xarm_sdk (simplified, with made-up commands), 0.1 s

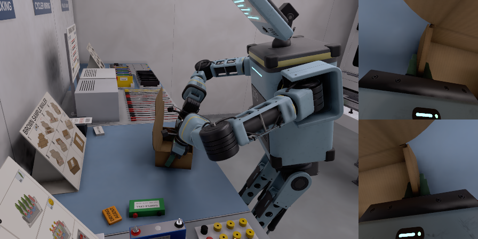R 463 -133 22, 40 -2 -92, -3 -100 0, 10. L 469 107 25, 42 -1 -91, -3 -100 0, 10. Base. Camera 414 1043 647, 2 -92 -40, -100 -4 5
right.set_servo_cartesian([462.5, -133.5, 22.5, 179.8, -23.6, -1.6])
right.set_gripper_position(75)
left.set_servo_cartesian([468.6, 106.6, 24.7, 179.8, -24.8, -1.4])
left.set_gripper_position(74)
base.move(0.0, 0.0, 0.0)

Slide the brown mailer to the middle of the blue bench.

right.set_servo_cartesian([465.4, -133.4, 22.2, 179.6, -24.5, -1.6])
right.set_gripper_position(68)
left.set_servo_cartesian([470.6, 106.7, 23.8, 179.8, -24.9, -1.4])
left.set_gripper_position(65)
